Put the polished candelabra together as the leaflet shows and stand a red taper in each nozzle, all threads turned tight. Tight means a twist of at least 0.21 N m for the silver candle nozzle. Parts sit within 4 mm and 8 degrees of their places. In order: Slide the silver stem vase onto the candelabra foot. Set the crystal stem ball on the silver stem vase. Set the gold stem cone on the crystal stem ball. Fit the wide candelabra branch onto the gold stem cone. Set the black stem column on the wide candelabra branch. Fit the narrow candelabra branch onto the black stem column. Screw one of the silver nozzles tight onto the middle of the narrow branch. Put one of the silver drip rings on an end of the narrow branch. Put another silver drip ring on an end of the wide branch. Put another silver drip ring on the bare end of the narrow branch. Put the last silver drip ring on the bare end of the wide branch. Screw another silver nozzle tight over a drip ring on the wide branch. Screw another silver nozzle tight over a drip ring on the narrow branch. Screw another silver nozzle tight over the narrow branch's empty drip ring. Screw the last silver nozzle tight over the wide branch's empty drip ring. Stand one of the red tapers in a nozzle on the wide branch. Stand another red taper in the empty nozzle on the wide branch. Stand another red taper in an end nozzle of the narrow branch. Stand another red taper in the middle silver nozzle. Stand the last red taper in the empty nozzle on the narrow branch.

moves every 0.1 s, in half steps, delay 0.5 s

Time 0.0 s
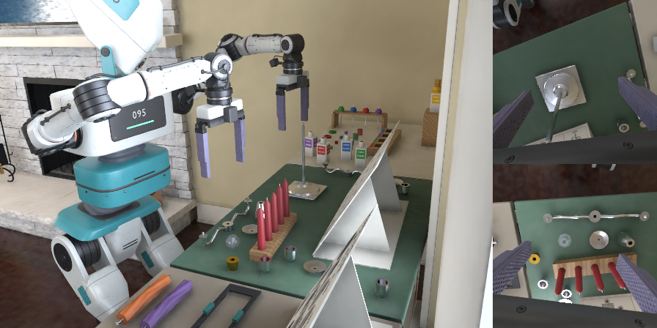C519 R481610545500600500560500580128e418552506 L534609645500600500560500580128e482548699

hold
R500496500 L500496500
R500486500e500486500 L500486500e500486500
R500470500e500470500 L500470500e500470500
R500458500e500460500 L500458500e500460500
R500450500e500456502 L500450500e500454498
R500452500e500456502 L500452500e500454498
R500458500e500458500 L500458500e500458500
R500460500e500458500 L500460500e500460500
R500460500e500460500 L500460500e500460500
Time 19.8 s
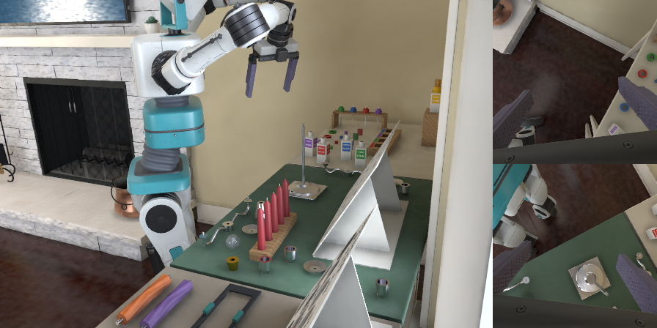C519 R514577627483592534589500545128e499519534 L524565755493592538598500517128e459508756

B522499435
B520499441
B517499448
L498500502 B515499455
B512500463
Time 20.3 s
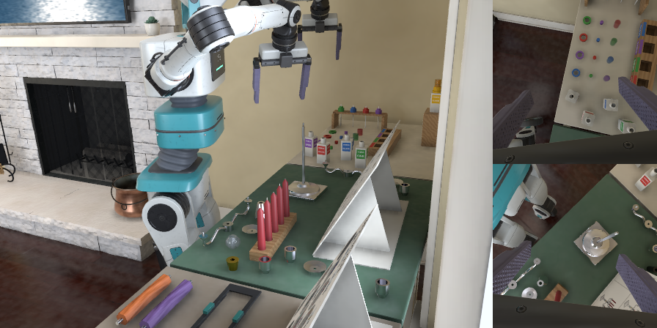C519 R521577601494592538599500517128e479519517 L569565720505592539599500487128e507508740

R500500502 B510500471
L500500504 B507500479
R500500502 B504500488
hold
L498500502
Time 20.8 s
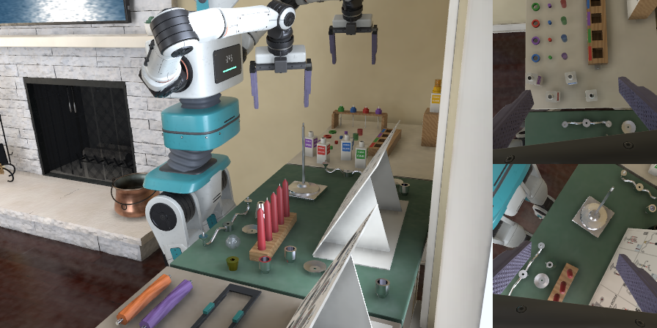C519 R521577581502592538600500495128e462519508 L593565687513592537594500466128e538508720

hold
L500500500
hold
hold
E499500
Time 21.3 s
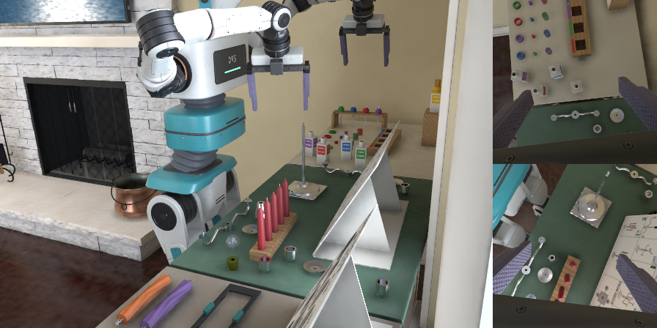C519 R520577576505592538599500488128e456519506 L600565676516592536591500459128e546508713

E486501
E458504
E427507
E407509
E408509
E431507
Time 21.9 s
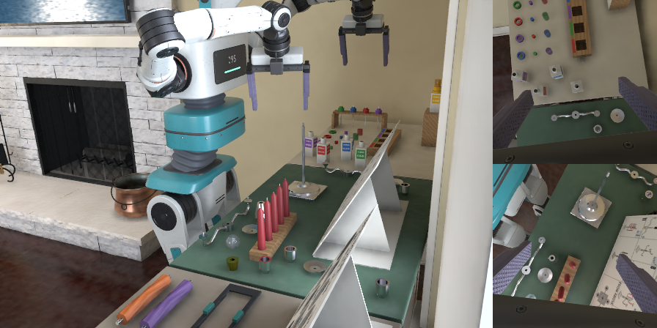C519 R520577576504592538599500488128e456519507 L599565676516592536591500460128e546508714

hold
hold
hold
hold
hold
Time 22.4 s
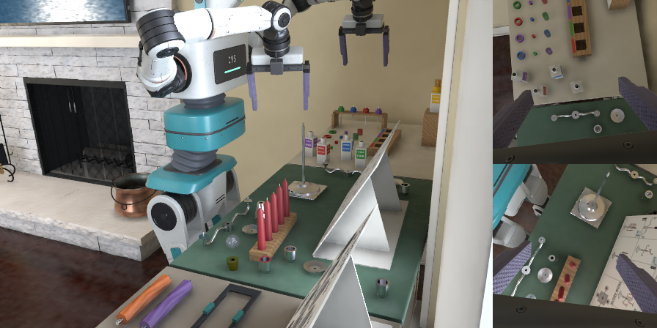C519 R520577576504592538599500488128e456519507 L599565676516592536591500460128e546508714

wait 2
R493522499500500500460
R485548496500502500460
R478572491504508500460
R473588486508514498500
R473596484512522497460e442554472
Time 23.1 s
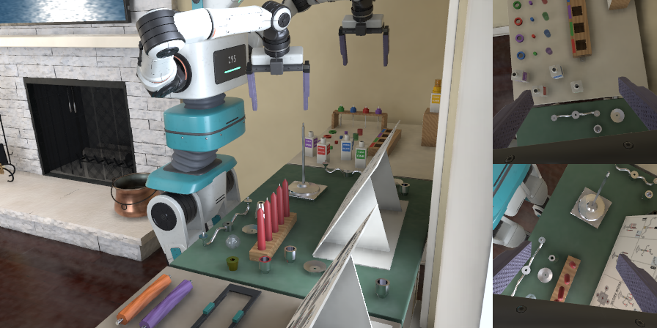C519 R520577576504592538599500488128e456519507 L599565676516592536591500460128e546508714

R471596485514528496460e433556476
R472594487515530495468e426562480
R475594490515532495500
R475596494515532495500
R477596498513530494500e437564497
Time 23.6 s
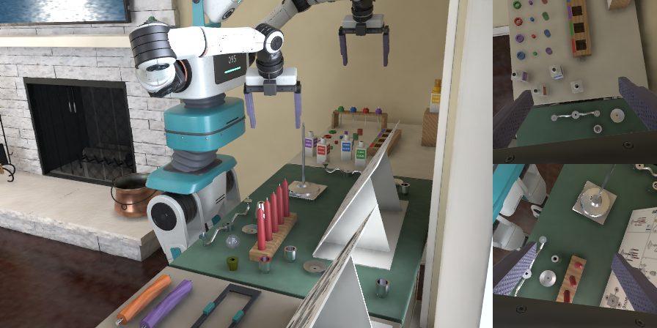C519 R516592574507591540598500483103e451527502 L599565676516592536591500460128e546508714

R482594504512530492500e451562503 Le498500501
R485588511511528490500e467550505 Le498500501
R492568515507522492500e488534503
R499546516505516496500e503528501
R502524508504508498500e506512499
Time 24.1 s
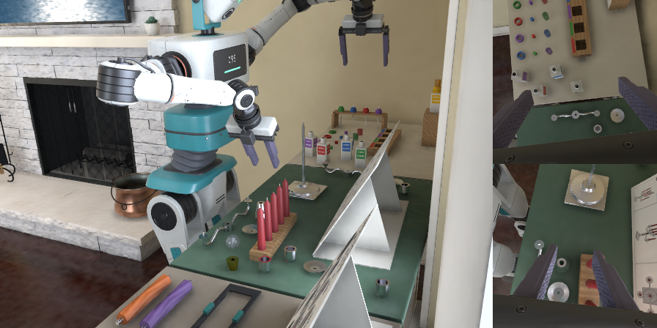C519 R508619571524584549589500455053e432544497 L599565676516592536591500460128e546508714

R501508502e506500499
Re503502501
hold
hold
R499522498
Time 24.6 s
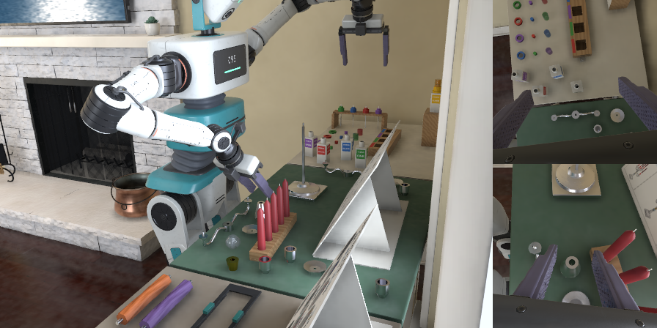C519 R505640574541577549576500436053e425557498 L599565676516592536591500460128e546508714

R499546498
R499558498498500501500
R500556500
R500550500
R500542500
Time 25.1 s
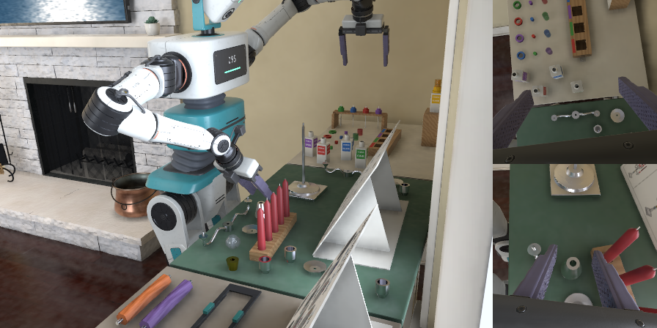C519 R505641575542576549576500435053e425557498 L599565676516592536591500460128e546508714

R500526500
hold
R499500498
R499498498500500500479
hold
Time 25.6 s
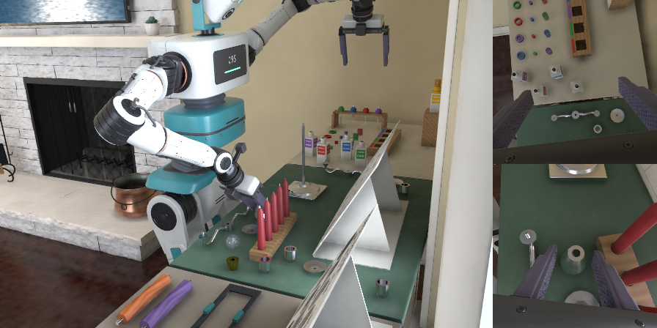C519 R505655575541577548576500435053e431563498 L599565676516592536591500460128e546508714

R500500500
hold
hold
hold
R500480500
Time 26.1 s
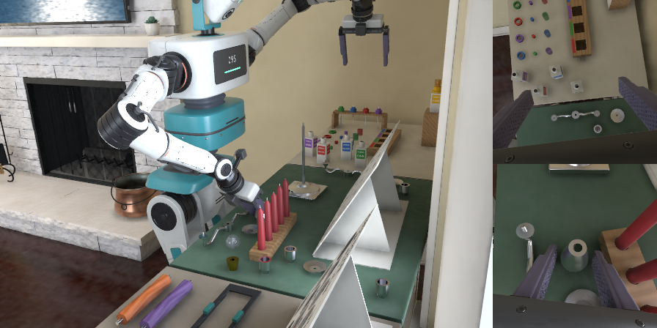C519 R505658574542577548576500435053e432565498 L599565676516592536591500460128e546508714

R501456502500498500490
R510438513499492498500
R520430524500482500500
R527422534500472500500
R530418539500468500500
R531418543502466499500
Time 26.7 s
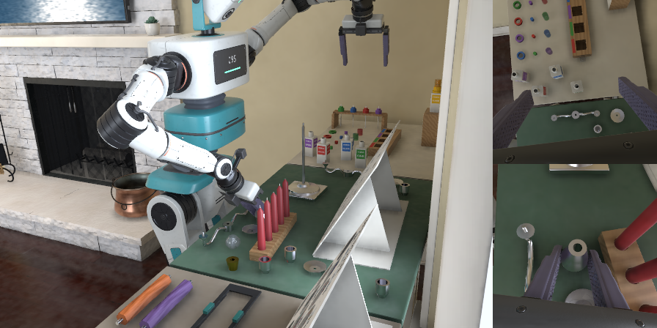C519 R505657574541577548576500435039e432564498 L599565676516592536591500460128e546508714

R533420546503464501500
R535422550501464502500
R535424552500466500500
R536428554502466499500
R538430557502466499500
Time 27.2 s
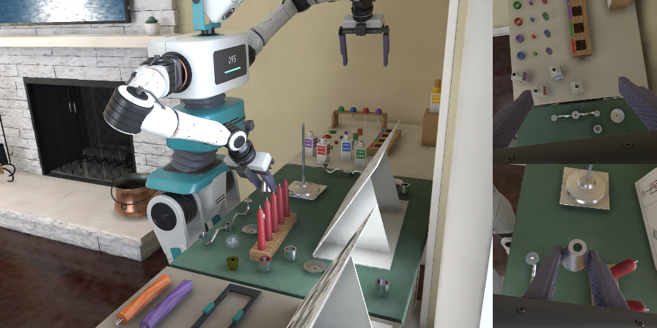C519 R511637581532577555587499451038e438556497 L599565676516592536591500460128e546508714

R539434559502466499500
R540438561502466499500e591478548
R543444564502466499500
R545448567500466500500
R544458570500466500500
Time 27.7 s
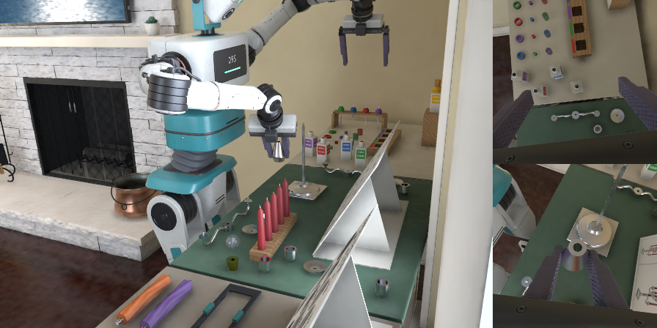C519 R520616595510577562599500483038e461548500 L599565676516592536591500460128e546508714

R541468567502470499500
R535484554502480499500
R527496538499492498500
R514502520
hold
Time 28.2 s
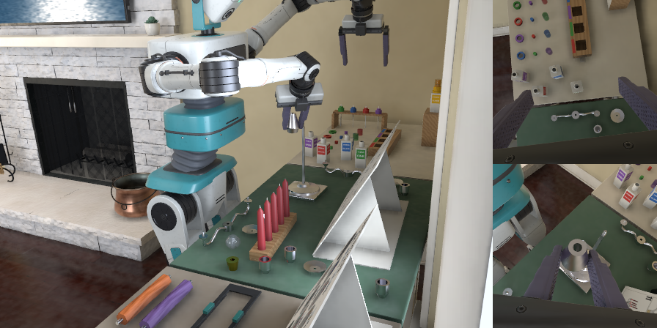C519 R532599612488577563598501517038e488543516 L599565676516592536591500460128e546508714

hold
hold
R502506499
R502514499
R502518499503500501500
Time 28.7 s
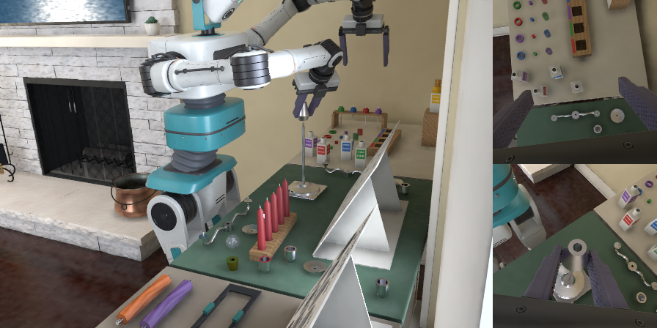C519 R540595625478577560594501534038e502543531 L599565676516592536591500460128e546508714

R500518500
R500520500500500500500
R500520500e501498502
R500522500e500502500
R500528500
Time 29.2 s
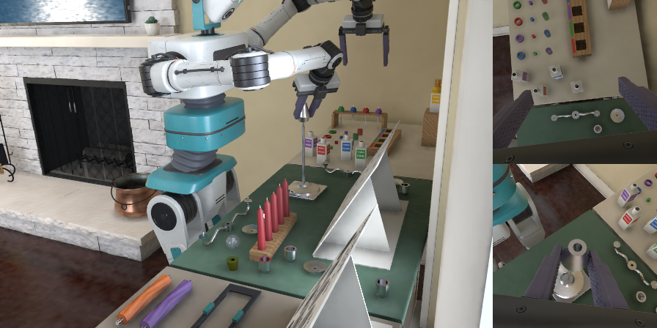C519 R540596625479577560594500533038e502544531 L599565676516592536591500460128e546508714

R500542500
R500554500
R500560500
R500560500
R499560498
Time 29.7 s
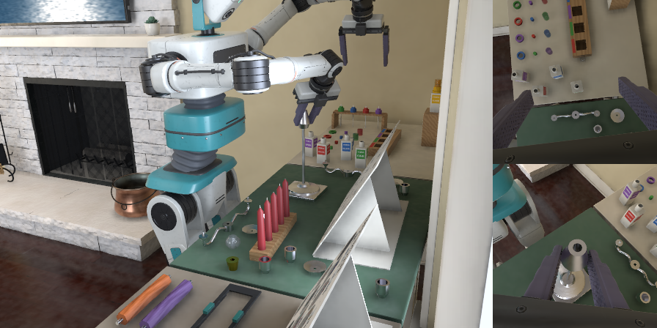C519 R540602625478577561594500533038e502546531 L599565676516592536591500460128e546508714

R501562497
R500562500
R502562499
R500560500
R500560500e499524507
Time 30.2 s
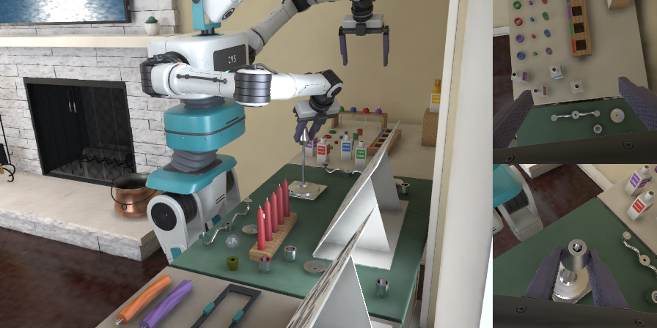C519 R540617625478577560594500533038e502555531 L599565676516592536591500460128e546508714

R500562500
R500560500
R499552498
R500540500
R502522499
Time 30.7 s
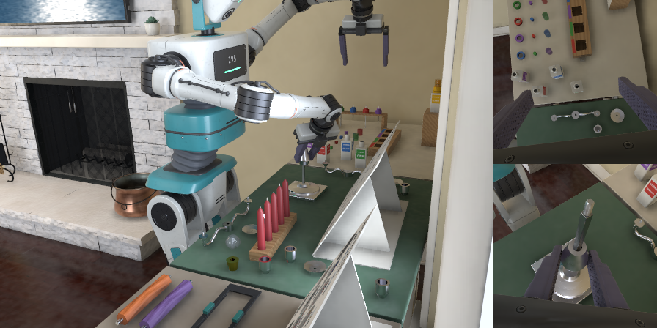C519 R540634625478577561594500533038e502565533 L599565676516592536591500460128e546508714

hold
hold
R499502498500500500518
hold
hold
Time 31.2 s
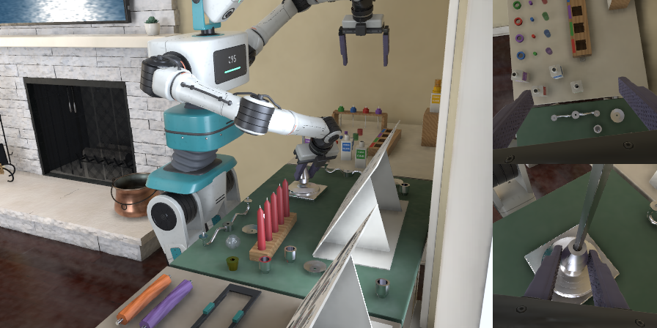C519 R540649625478577561594500533038e502572536 L599565676516592536591500460128e546508714

hold
R500500500
hold
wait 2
R506480484
R509458467500500500504
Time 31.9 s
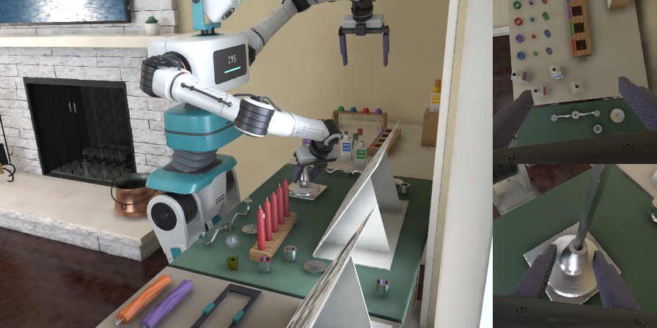C519 R540650625478577561594500533056e502573536 L599565676516592536591500460128e546508714

R504438452
R488428442500502500500
R460436439500506500500
R434454440500510500500
R420472438501514502500e417468418
R415486436501516502500e406470423
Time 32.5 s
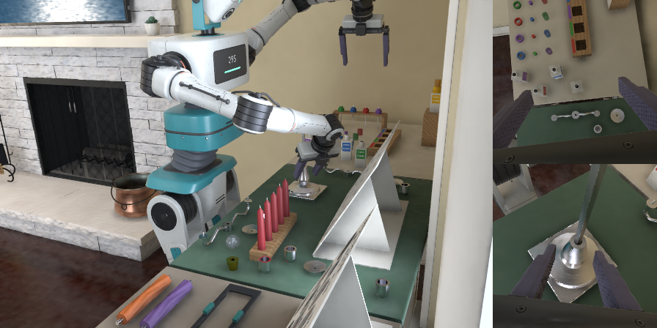C519 R541644620479577561594500533056e501570534 L599565676516592536591500460128e546508714

R417498433501516502500
R420506429501514502500
R425512425501514502500
R429518421499516503500
R435524418499516503500
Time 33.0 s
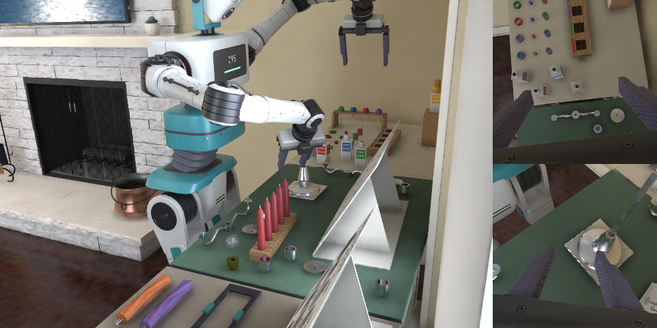C519 R526630603485577562597499524060e486560514 L599565676516592536591500460128e546508714

R439526414501514502500
R445528411500514500500e387494496
R450528408498516501500e401492505
R457530405499516503500e414494510
R461532403501516502500e428494512
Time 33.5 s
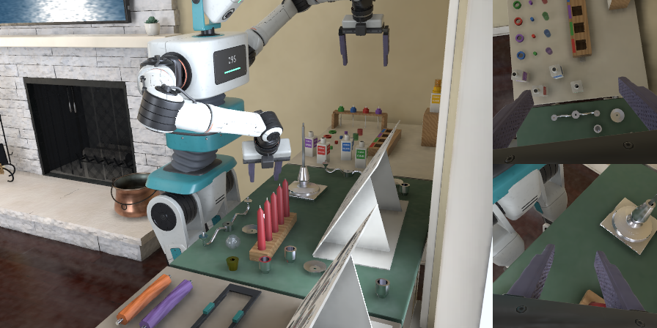C519 R505633582495577564600500508060e454557499 L599565676516592536591500460128e546508714

R466532403498516501500
R472530407498514501500
R480524425498510501500
R489518448500506500500
R493510472500504500500
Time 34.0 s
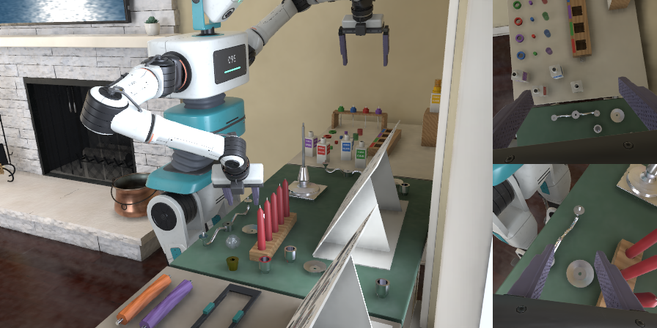C519 R491641557505576564600500492060e424557498 L599565676516592536591500460128e546508714

hold
R500500500498500501500
hold
R503502501
R503516501
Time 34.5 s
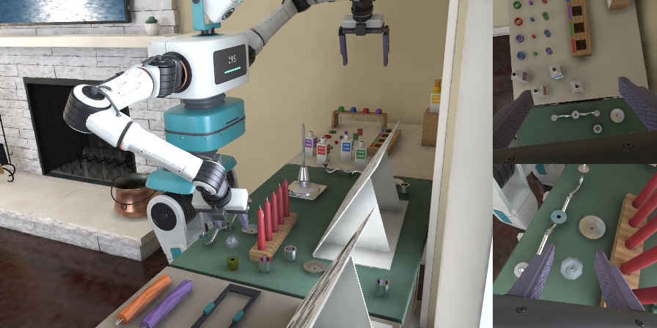C519 R485647537512576564598500482060e414556501 L599565676516592536591500460128e546508714

R501532502
R500540500
R500540500
R502536499
R500528500
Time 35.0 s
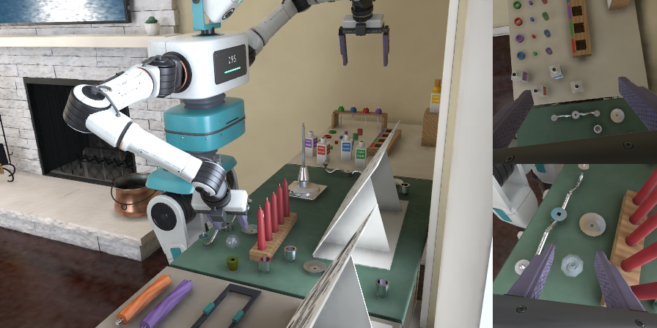C519 R485648536512577563598500482060e414556501 L599565676516592536591500460128e546508714

R500516500
hold
hold
R499500498498500501471
hold
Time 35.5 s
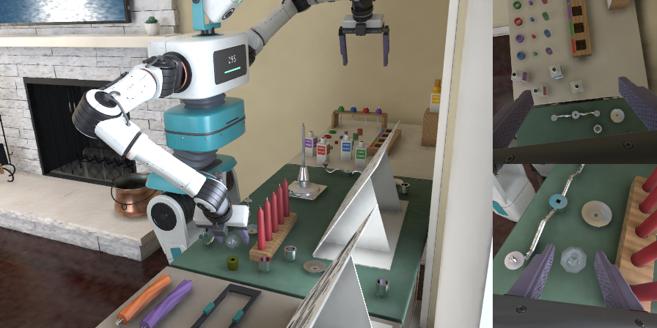C519 R485658537512577563598500482060e419559499 L599565676516592536591500460128e546508714

hold
hold
hold
hold
hold
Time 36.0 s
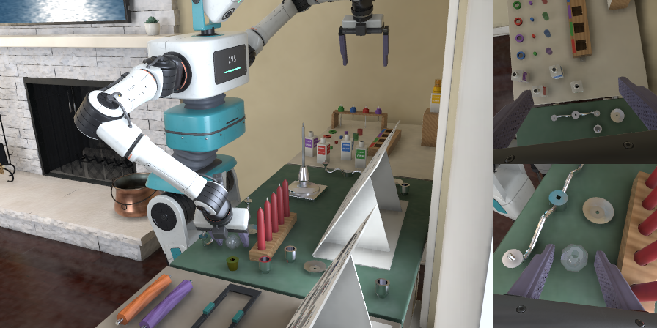C519 R485660536512577563598500482060e420559499 L599565676516592536591500460128e546508714

R500500500502500499493
hold
R500500500500500500500
hold
R500496500
R501480502
R503460505
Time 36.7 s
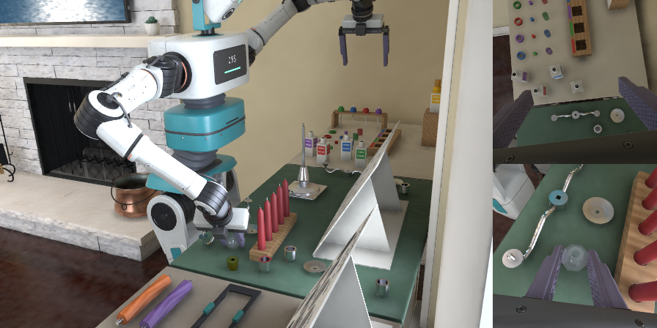C519 R485660536512577563598500482037e420559499 L599565676516592536591500460128e546508714

R510448522
R521444541
R530438559
R537432569
R539432572
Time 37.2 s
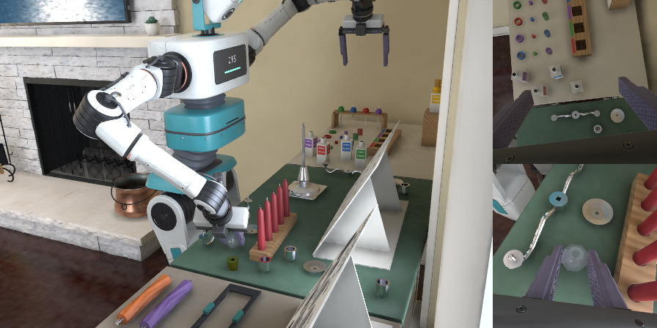C519 R485658536512577563598500482037e419559499 L599565676516592536591500460128e546508714

R542432575e531490490
R545434576e544490490
R545436576e552488489
R543440577
R546440578
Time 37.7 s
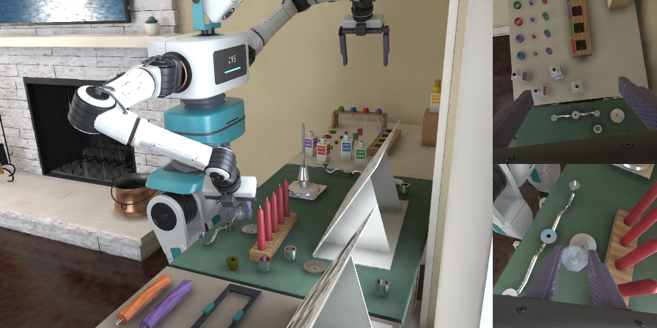C519 R492641549512577563598500482037e417556500 L599565676516592536591500460128e546508714

R546442580
R549444581
R549448581e593472509
R551450580e597468518
R554452581e599470526
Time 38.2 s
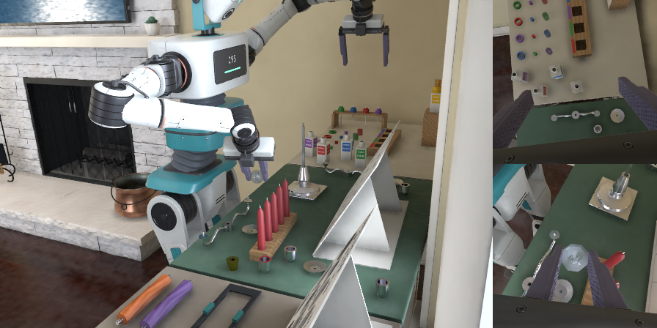C519 R504624570511577562598500482037e430553497 L599565676516592536591500460128e546508714

R554454583e595470533
R556458582e593468542
R557462584e590470550
R559468583e584472556
R556476577
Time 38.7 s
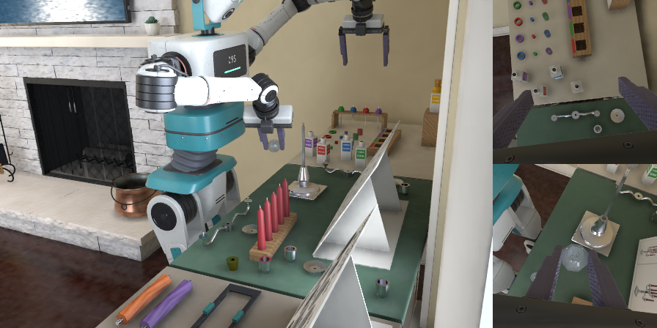C519 R517608592511577563598500482037e455546499 L599565676516592536591500460128e546508714

R547486562
R534496544
R517500523
hold
hold
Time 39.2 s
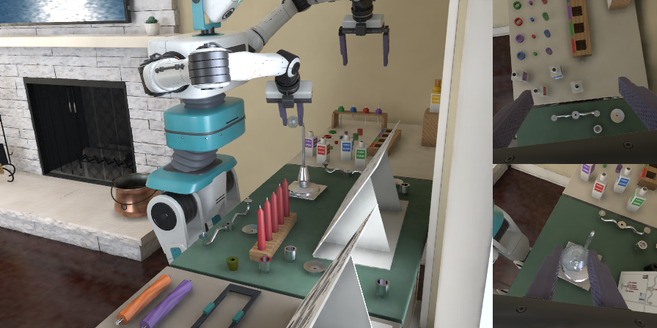C519 R533598615511577563598501482037e482538512 L599565676516592536591500460128e546508714

hold
hold
hold
R501508497
R501514497
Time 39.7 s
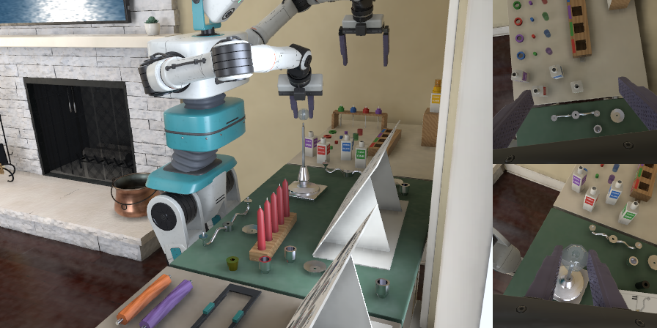C519 R541596626512577563598500482037e492536521 L599565676516592536591500460128e546508714

R501518497
R500518500
R500518500
R498520501
R500522500
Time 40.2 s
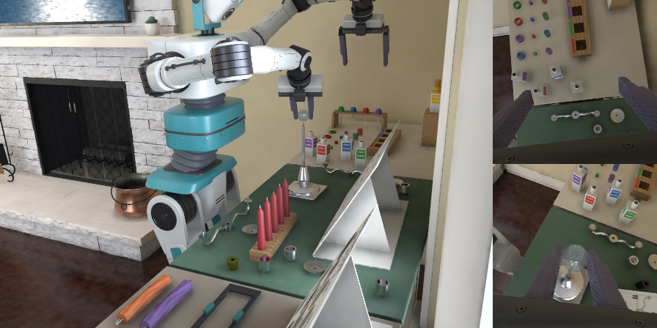C519 R541597626512577563598500482037e492537521 L599565676516592536591500460128e546508714

R500526500
R500538500
R500550500
R500558500
R500560500e505524502
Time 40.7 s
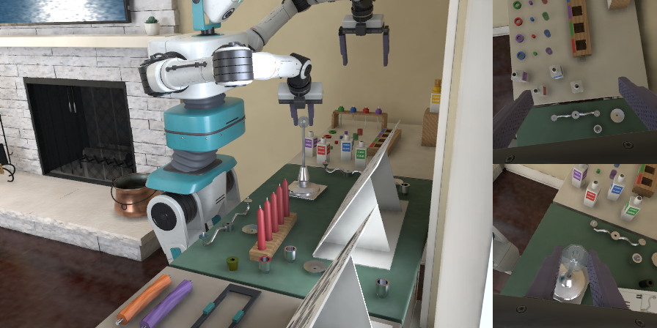C519 R541603626512577563598500482037e492540520 L599565676516592536591500460128e546508714

R500560500e506526504
R500560500e507530506
R499562498e507528506
R499558498
R502550499
